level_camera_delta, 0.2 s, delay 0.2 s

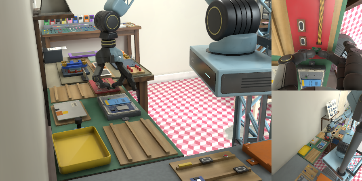R -121 417 1247, 0 100 0, 96 0 29, 6, tips 0 -16 158, 30 95 177, 0 13 161, -30 94 177. Base. Camera 442, -1 33 94, 100 4 0

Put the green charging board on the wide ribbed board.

R500493499500500500509t500494500i500514493m500506500r500515492 B500500500
